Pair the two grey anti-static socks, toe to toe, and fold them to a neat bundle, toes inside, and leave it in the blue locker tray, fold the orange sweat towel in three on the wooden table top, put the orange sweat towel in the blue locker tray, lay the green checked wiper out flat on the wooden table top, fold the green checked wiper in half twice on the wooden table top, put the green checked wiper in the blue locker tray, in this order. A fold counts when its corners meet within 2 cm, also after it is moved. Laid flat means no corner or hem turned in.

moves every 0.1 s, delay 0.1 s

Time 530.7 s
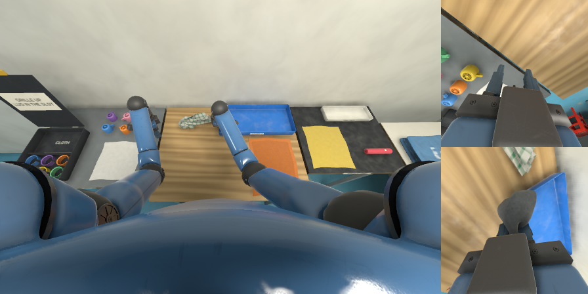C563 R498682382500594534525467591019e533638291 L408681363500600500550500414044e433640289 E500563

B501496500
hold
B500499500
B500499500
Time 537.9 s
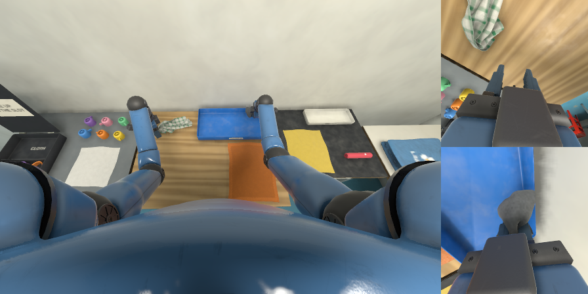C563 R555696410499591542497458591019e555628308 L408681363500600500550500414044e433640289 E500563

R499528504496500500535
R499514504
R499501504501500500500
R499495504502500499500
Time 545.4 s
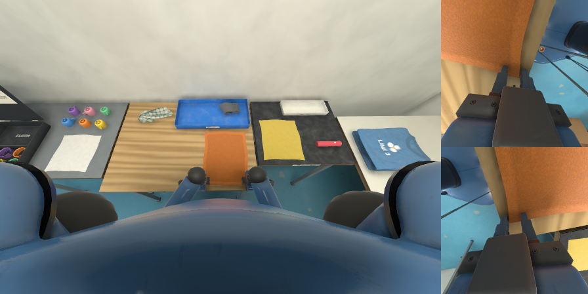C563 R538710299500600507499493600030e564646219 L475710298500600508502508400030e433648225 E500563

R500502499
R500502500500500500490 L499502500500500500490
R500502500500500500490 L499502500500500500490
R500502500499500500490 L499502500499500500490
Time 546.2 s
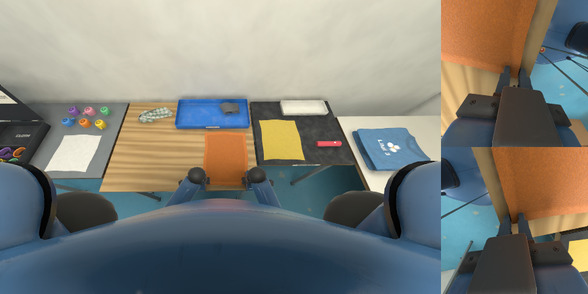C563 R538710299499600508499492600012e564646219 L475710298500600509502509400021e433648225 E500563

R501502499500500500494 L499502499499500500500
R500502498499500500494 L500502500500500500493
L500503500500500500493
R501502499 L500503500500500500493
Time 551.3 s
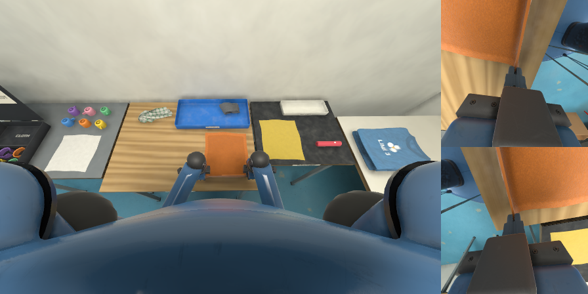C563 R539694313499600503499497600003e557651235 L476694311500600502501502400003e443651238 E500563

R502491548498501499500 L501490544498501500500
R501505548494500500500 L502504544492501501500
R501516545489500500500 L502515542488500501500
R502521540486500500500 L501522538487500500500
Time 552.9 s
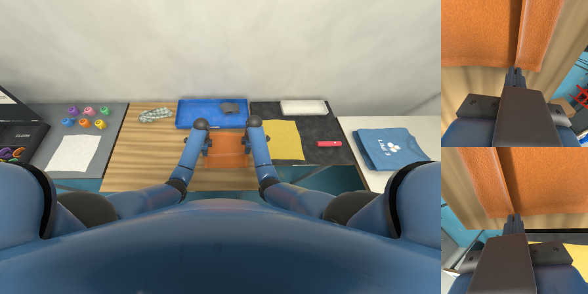C563 R539702344500597478500522597003e550646278 L477702340500598478500478402003e455646276 E500563

hold
R500503503496500500500 L500503506496500500500
R501507506492500500500 L500507511492500500500
R501509508490500500500 L500508514490500500500
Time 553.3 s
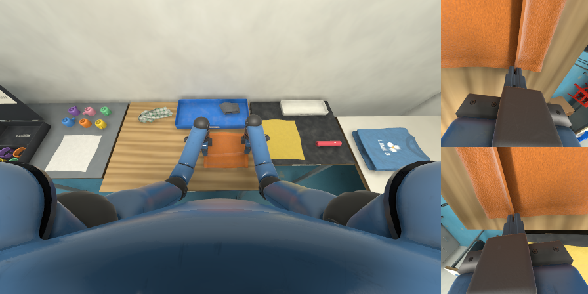C563 R539703345500596472500528596003e550645283 L477703342500596472500472404003e456644282 E500563

R501509508490500500500 L501508514490500501500
R501507507491500500500 L501507513491500501500
R500505505493500500519 L500506510493500500519
R500503502496500500500 L500502505496500500500
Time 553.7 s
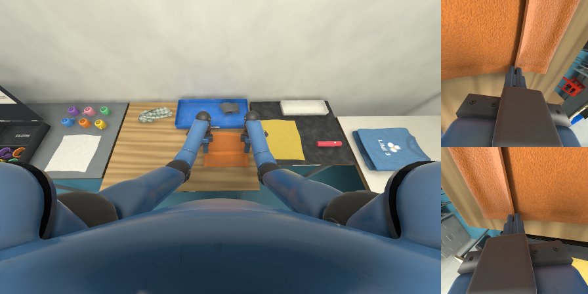C563 R540707347500592460500540592003e549640291 L477707347500592460500460408003e458638292 E500563

L500500501
hold
hold
hold
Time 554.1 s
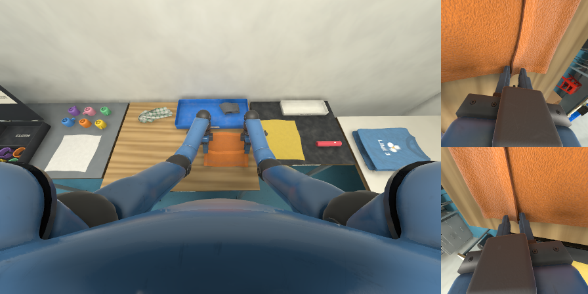C563 R540707348500591458500542591022e549638295 L477707348500591458500458409022e459635297 E500563

R500498501501500500500 L500498501
R500490506505500500500 L500490506502500500500
R500482513510500500508 L500482513505500499508
R500480520513500500500 L500480520507500499500
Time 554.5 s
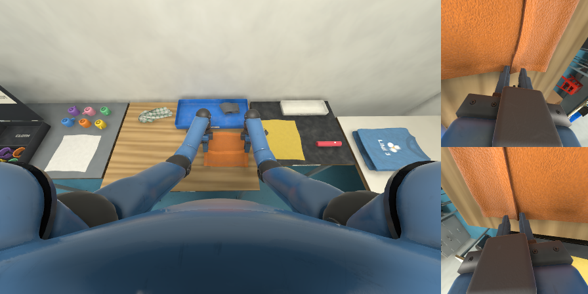C563 R540703351500594465500535594022e549640292 L477703351500592461500461408022e458635297 E500563

R501482527513500500500 L500482527509500500500
R501489536511500500500 L500488537511500500500
R501494543509500500500 L500494544513500500500
R501496545509500500500 L500497546513500500500
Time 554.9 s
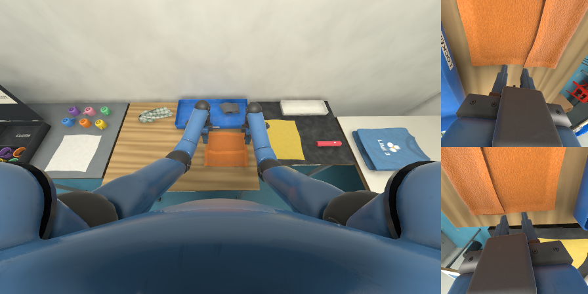C563 R540698364499598480500520598030e549638295 L477698364500597474500474403030e459633301 E500563

R501497542508500500500 L500497543512500500500
R501497533506500500500 L500496534510500500500
R501497523505500499500 L500497523508500500500
R500498512 L500498512
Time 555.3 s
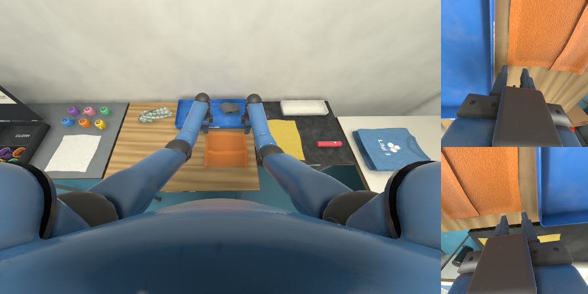C563 R540697381500600491500509600030e548629307 L476696381500600492500492400030e460625309 E500563

R499499503502500500500
L500500500
R500500499
hold
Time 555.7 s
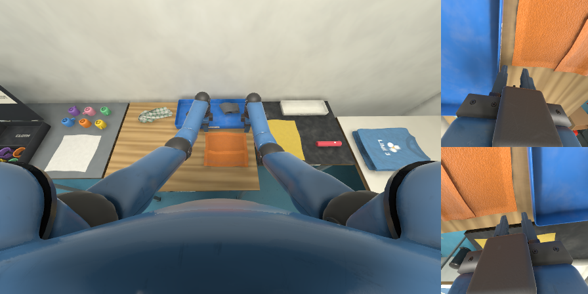C563 R540696382500600493500507600030e548629307 L476696383500600493500493400030e460624310 E500563

hold
L500499499
R500499499 L500499498
hold
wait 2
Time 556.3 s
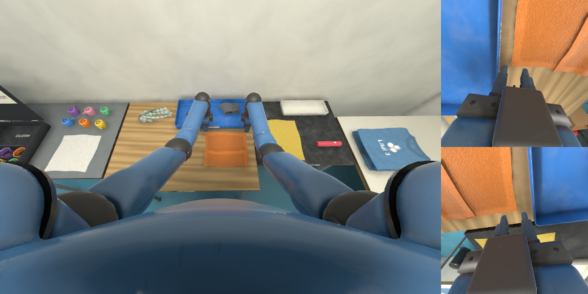C563 R540696382500600493500507600030e548629307 L477696382500600493500493400030e460625310 E500563

R499510498 L500510498
R499520495 L500520497
R499524495 L500524496
R499523496 L500523497
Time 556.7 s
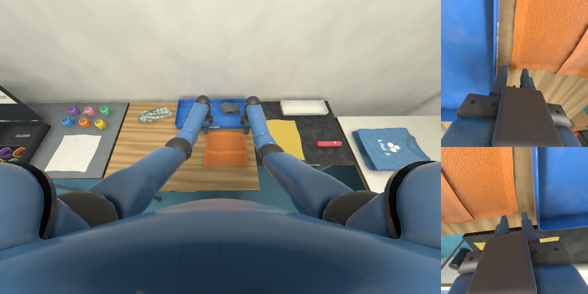C563 R540702381500600493500507600030e548629307 L477702382500600492500492400030e460624310 E500563

R499520497 L500521498
R499517499 L500517499501500500500
R500509500 L500509499
L500503500
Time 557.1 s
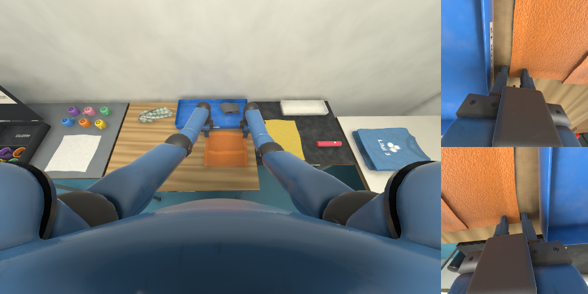C563 R539710380500600493500507600030e548628309 L477710381500600493500493400030e461621312 E500563

hold
R500502500499500500490 L500502500500500500470
R500502500499500500490
R500502500500500500490
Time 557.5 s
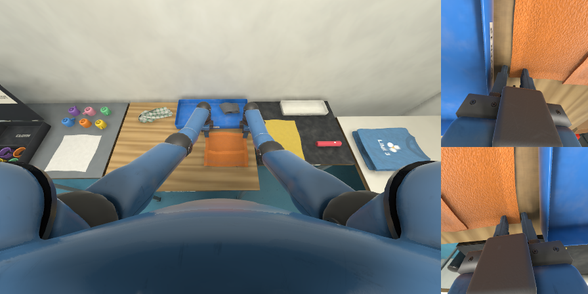C563 R539710380500600492500508600030e548627309 L477710381500600493500493400030e461621313 E500563

hold
R500502500500500500490
R501502500500500500490
R501502500500500500490
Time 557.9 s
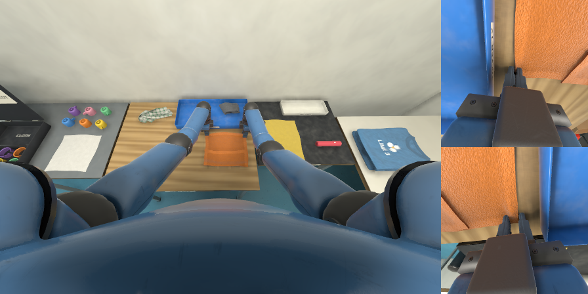C563 R539710381500600492500508600020e548627310 L477709382500600494500494400004e461621314 E500563

R500502501500501500493
R500502501500500500494
hold
hold
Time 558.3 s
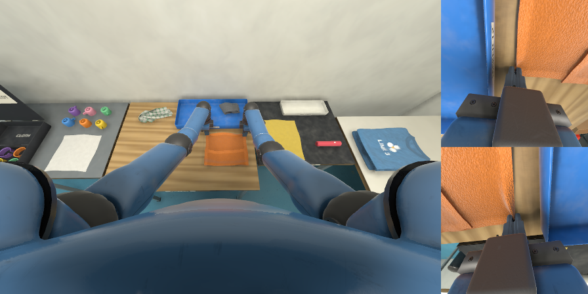C563 R539710380499600492500508600004e548628310 L477709382500600494500494400003e461621313 E500563

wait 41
R501493497501500499500 L500496495501500500500
R501484493503500499500 L500487490502500500500
R500478488504501500500 L500480487503500500500
R500472482504501500500 L500472482504500500500
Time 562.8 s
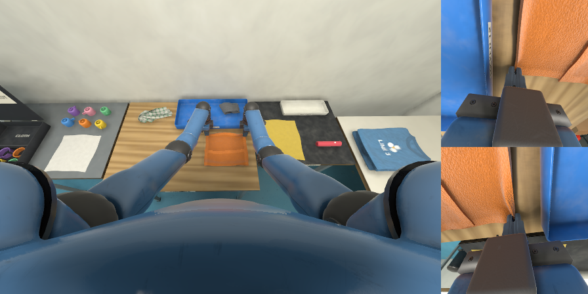C563 R539706377500600495500505600004e548634300 L477706378500600496500496400002e459630302 E500563

R500469478505500500500 L499468477505500500500
R500469472506500500500 L499469470506500500500
R500471464507500500500 L499471462507500500500
R499476457508500500500 L499476456508500500500
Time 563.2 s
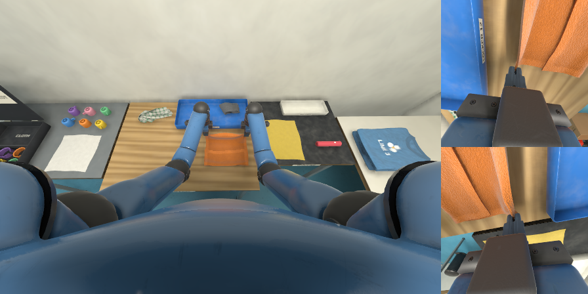C563 R539693368500600504501496600004e550644284 L477693368500600505500505400002e456642285 E500563

R499483453510500500500 L499483452509500500500
R500495452511500500500 L500495450511500500500
R500508452513500499500 L499509451513500500500
R499518455514500499500 L499519455514500500500
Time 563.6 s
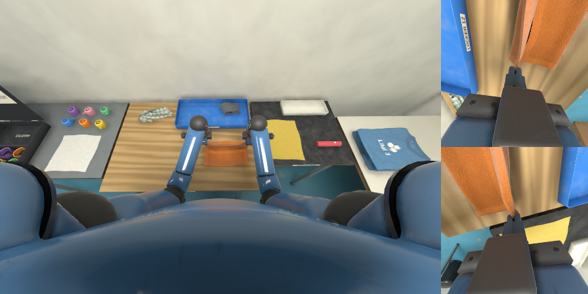C563 R539688348500598520501480598004e553651255 L477688347500598520500520402002e451651258 E500563

R499524459514500500500 L499525459514500500500
R500525466512500500500 L499525465513500500500
R500522475509500500500 L500522474510500500500
R500514485506500500500 L500514485506500499500
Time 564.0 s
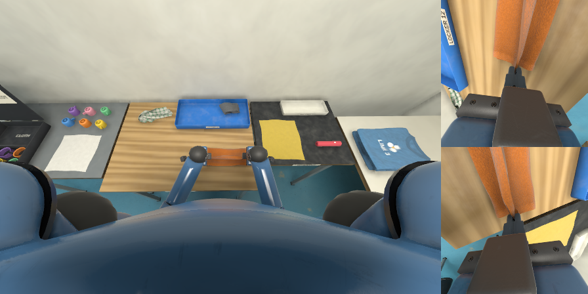C563 R539698331500592538501462592004e559650230 L476698331500592539500539408002e441651235 E500563

R500507494503500500500 L500507494
L500502500501500500500
hold
hold
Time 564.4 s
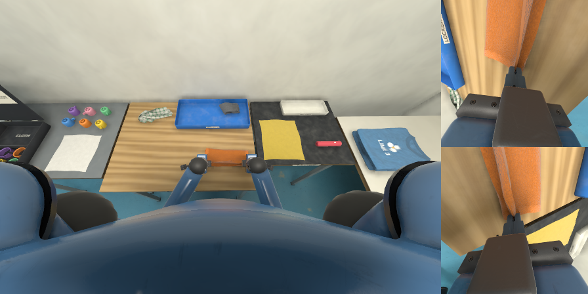C563 R539701328500591542501458591004e560649226 L476701328500590543500543410002e439650232 E500563

hold
R501505499 L501505500
R502511500 L502511501500501500500
R502512500500501500500 L502512501
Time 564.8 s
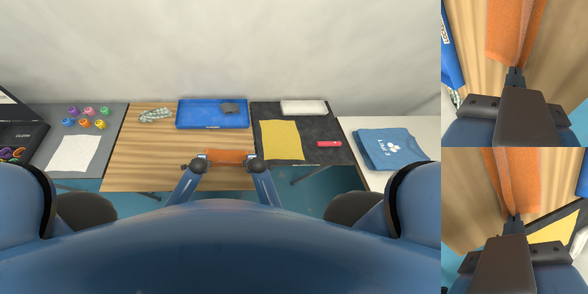C563 R539702329500591542501458591004e560649227 L477703328500590543500543410002e439650233 E500563

R502510500500501500518 L501510501500501500519
R501506499 L501505501
hold
hold
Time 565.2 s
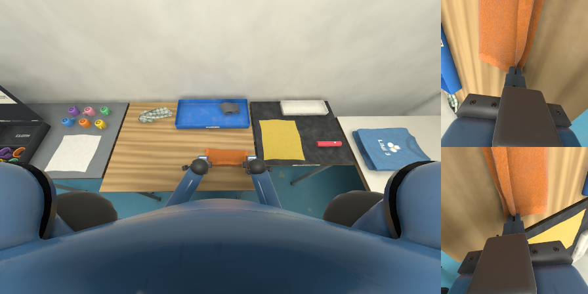C563 R540706328501591542502458591017e560649226 L477706328501591542499543409003e439650233 E500563

hold
L500501500
R500498499 L500499499
R500488493 L500488492
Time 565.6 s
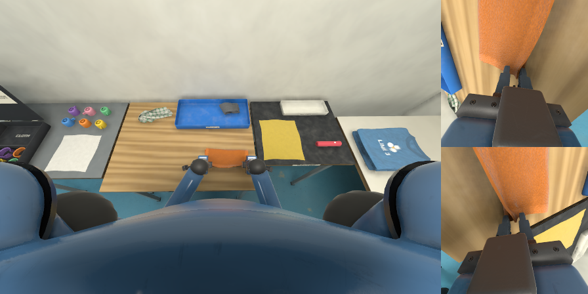C563 R540706328501591542502458591022e560649226 L477706328501590543499543410021e439650233 E500563

R500479487500502500532 L500479487500498500532
R499480490498510502500 L500480490498490498500
R498487497496519505500 L502486497496481495500
R497493504494526506500 L503493505494474494500
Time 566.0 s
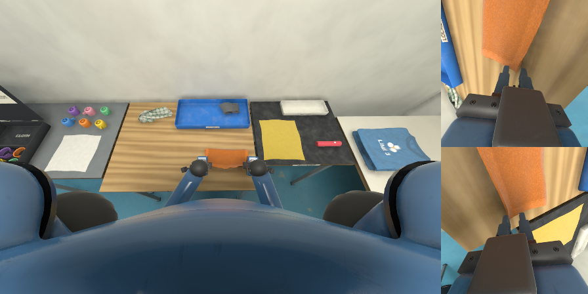C563 R540698325503591540512460591022e561649226 L478699325499591541509541409038e438650233 E500563

R497497508493530507500 L503498508492469494500
R497499509492532507500 L504499509492468493500
R496499508492533507500 L504499509492468493500
R495499507493533507500 L505498509493467493500
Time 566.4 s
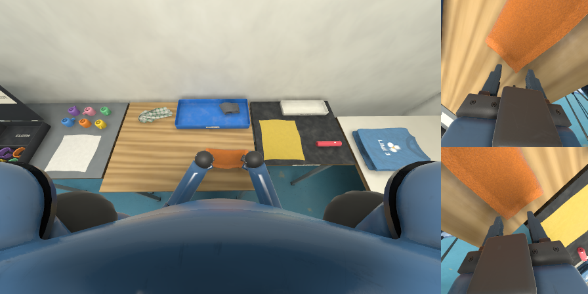C563 R538697327509596527556473578054e557651237 L479697327492596528553528420053e445651243 E500563

R495499507493532508500 L505498508493467493500
R495498508493532508500 L505499508492467492500
R495498508493533507500 L506499509492468492500
R495499508493532507500 L506498510493469493500
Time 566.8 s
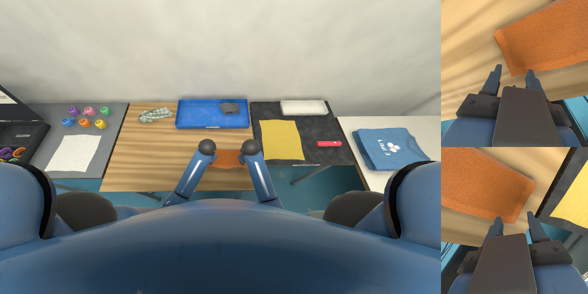C563 R536697331508599512589488544054e554652250 L481697332493599513588512454053e451651255 E500563

R495499508493530507500 L506498509494470494500
R496499507495525506500 L505499507495475494500
R497499505496518504500 L504499505496481496500
R498499502498510502500 L502499502497490498500
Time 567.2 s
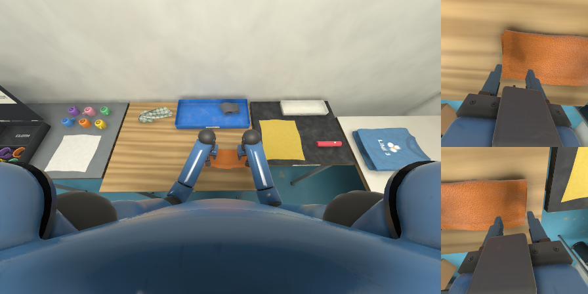C563 R534696334501600501600499504054e552651257 L483697335499600502600501493053e453650262 E500563

hold
hold
hold
R499509504500500500500 L500509504
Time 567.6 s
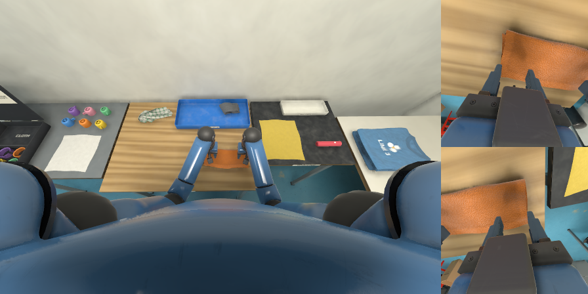C563 R534696334500600500600500498054e552651258 L484696336500600500600500499053e453650263 E500563

R499519508 L500519508500501500500
R499522509500501500500 L500522509
R499522507 L501521507501501499500
R500520503 L501519504
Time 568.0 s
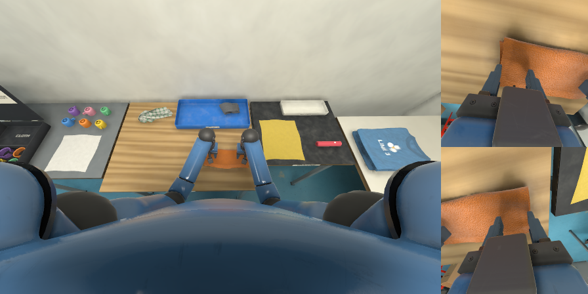C563 R533705338500600500600500497054e551651260 L484705339500600500600500498053e454649264 E500563

R500516501500500500460 L501516501500500500460
R497509500500500500490 L503510500500500500490
R493505500500500500490 L506506499500500500490
R491506501500500500490 L508506500500500500490
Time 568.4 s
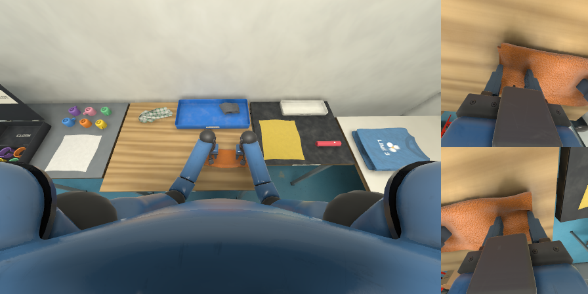C563 R532709339500600500600500497054e551651262 L486709340501600501600499497034e454649267 E500563

R492506501 L508506500499500500490
R492505500499500500490 L507506499499500501490
R492505500499500500490 L507506499499500500491
R495505500499500500490 L505506499499500500491
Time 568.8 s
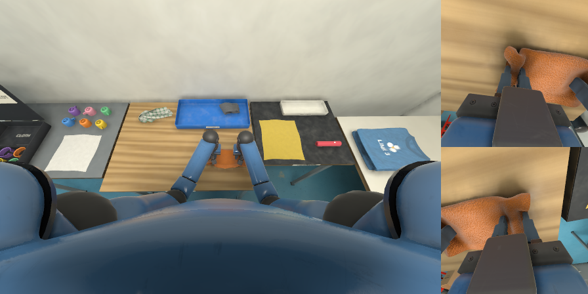C563 R529709339500600500600500497034e551650263 L489708340500600501600500498015e456649267 E500563

R498505499499500500490 L503506499499501500493
R500505499499500500490 L501506499500501500493
R501505499500500500490 L501506499500500500493
R501505499500500500491 L501506499499500500500
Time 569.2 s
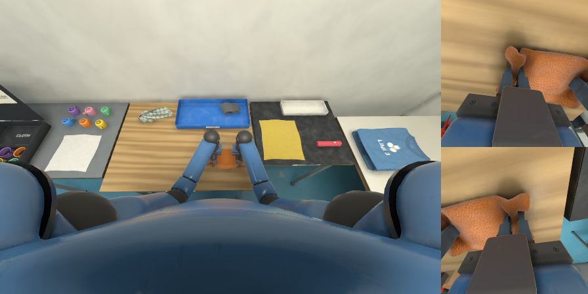C563 R528709339500600501600500497018e550650262 L489708340500600502600500498014e456649267 E500563

R501505499499500500491
R501506499499500500493
R501506499499500500493
R501505499499500500493
hold
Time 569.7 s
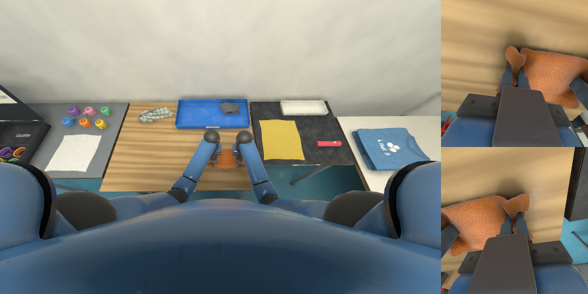C563 R528709339500600501600500498013e550650263 L489708340500600501600500498014e456649267 E500563

R501504500 L500505500
R502493505501501500500 L500494504501500500500
R501479511503501500500 L500480511503500500500
R500467520504500500500 L500467520504500500500
R500460528505500500500 L499459527505500500500
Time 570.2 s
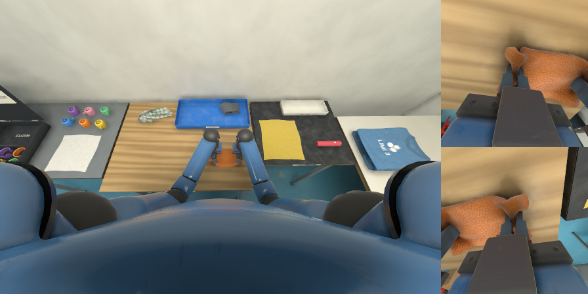C563 R528702342500600503600500497012e549650264 L489702342500600504600500498013e456648268 E500563

R500462537507500500500 L499462535507500500500
R499470544508499499500 L499470543507499500500
R499477550508499499500 L499477548507499500500
R499483553507499500500 L499482551508499501500
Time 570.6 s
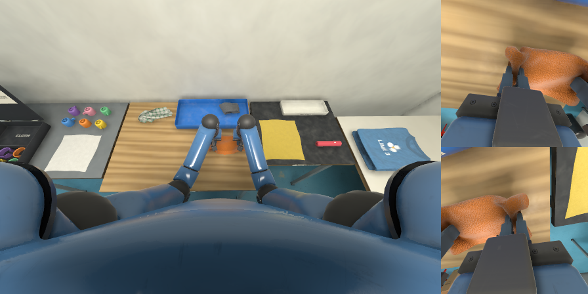C563 R527687359500599514600500498012e547646278 L489687360501599514600499499013e460644281 E500563

R500488554507499500500 L498488552507499501500
R500492554507499500500 L499492552506499500500
R499498553506499500500 L499498552506499499500
R499503553506499500500 L499503552506499500500
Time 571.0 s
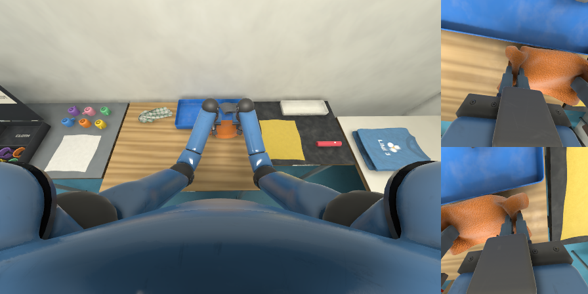C563 R527683380500598522600500500012e544640290 L488683379500598522600500500013e462638292 E500563

R499507552506499500500 L499507551506499500500
R499512549505499500500 L499511548506499500500
R500520537506499500500 L499520536508500500500
R500528523507500500500 L500528522510500500500
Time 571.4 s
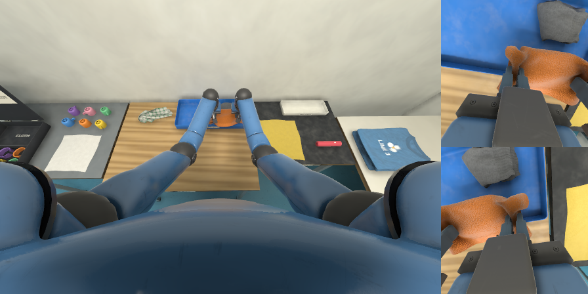C563 R526687405499596529600500502012e542625310 L487687404500595531600500502013e465623310 E500563

R500533510506500500500 L500533510511500499500
R499534502506500500500 L500534503511500499500
R499532500506500500500 L500533500510500500500
R500529500504500500540 L500529500508500500540
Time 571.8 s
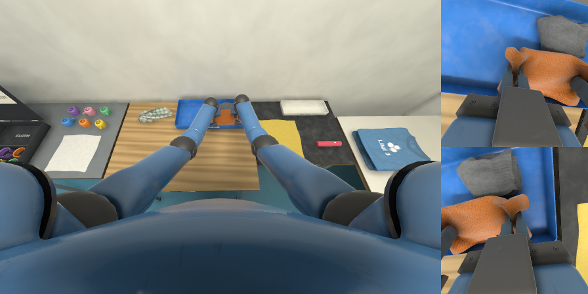C563 R526701410500593538600500502012e541622313 L487701409500589545600499502013e465623310 E500563

R503517500502500500540 L498518499504500500540
R506506500501500500540 L494508499501500500540
R509506498500500500540 L491507498499500501540
R509506499499500500537 L492505499498500501526
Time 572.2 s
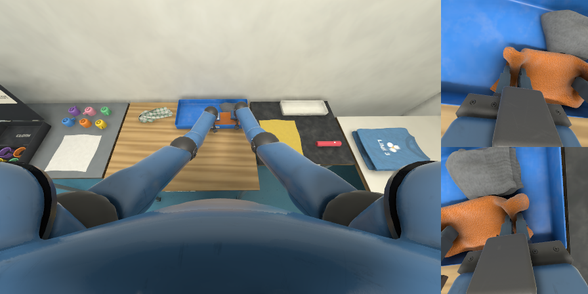C563 R528706411500591541600500502024e542622315 L486706410500586550600499502035e465623311 E500563

R509504499 L492504499497500500500
R508504499 L491504499
R505503499 L493504498498500500500
hold
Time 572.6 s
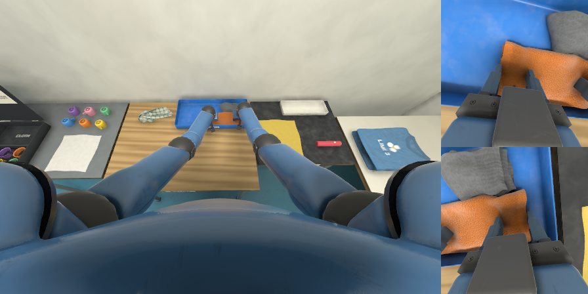C563 R531706411499591541600500502054e543622314 L482706410500587548600499502053e463623310 E500563

hold
hold
R501503498
R501501498498500499500 L499502498498500500500
R501491497492500499500 L499491497492500500500
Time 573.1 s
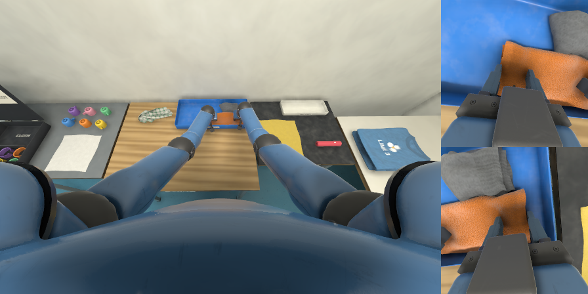C563 R531706411499592540600500502054e543622314 L482706409500588547600499501053e463623310 E500563

R500478495487500499500 L499478495486500501500
R500468494490500500500 L500469493488500501500
R500466491 L500466490492500500500
R498466490499500500472 L498466486495501499540
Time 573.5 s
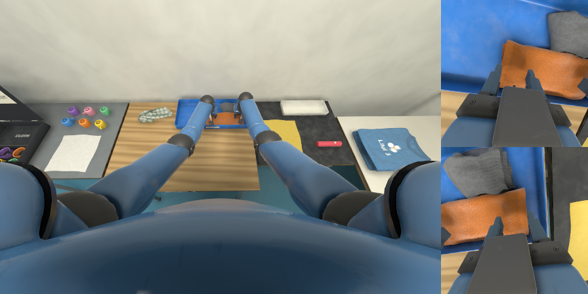C563 R531694407500596528600500502054e544622313 L482694406500595533600500502053e463622310 E500563

R493469494501499500500 L494467483500504497500
R489474498501497500500 L489471480503507496500
R485478502502496500500 L485474477506511495500
R481479507503495500500 L481475474510514493500
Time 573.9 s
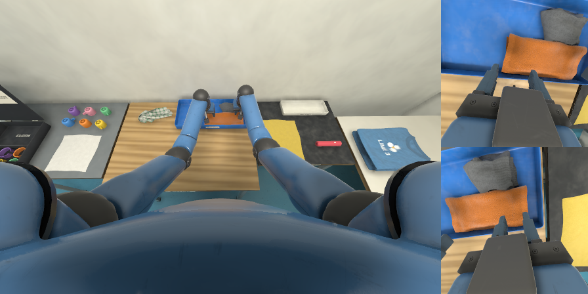C563 R527682407498595530600500505026e542625311 L478680398509593536599494491081e457634299 E500563

R478480509504494501500 L479474469513516491500
R476479510504494501500 L478472466514517491500
R476480509503494501500 L478472464514517491500
R477480507503494501500 L478473464513517492500
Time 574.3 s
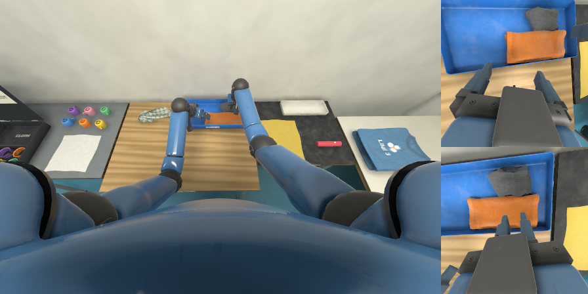C563 R518675410495594534599500513026e540623312 L470670386528583548594487468093e450643284 E500563

R477482505502494501500 L478474464513517492500
R477482505500494501500 L477475463512516492500
R477483503499494500500 L478476462511515493500
R477483503499494500500 L478476461511515493500
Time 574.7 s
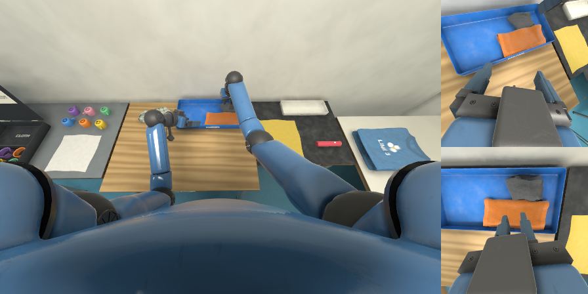C563 R506666413490593535597501524026e534617316 L458657368551568553580485442093e443649265 E500563

R477483502499494501500 L478476460512515493500
R477482502499493501500 L478476460513514493500
R478482502499494501500 L478476460514512493500
R478483502499494501500 L478476461515511493500
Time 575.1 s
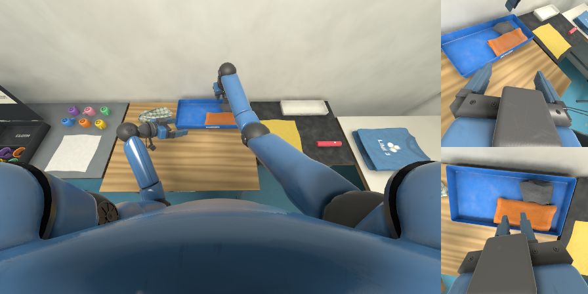C563 R496658414486594532594503533026e530611320 L449647351568551553565492424093e442651256 E500563

R480485502499494501500 L481478465513511494500
R485488502499496500500 L485483472510509495500
R490493501499497500500 L490488482507506496500
R495497500 L496495492
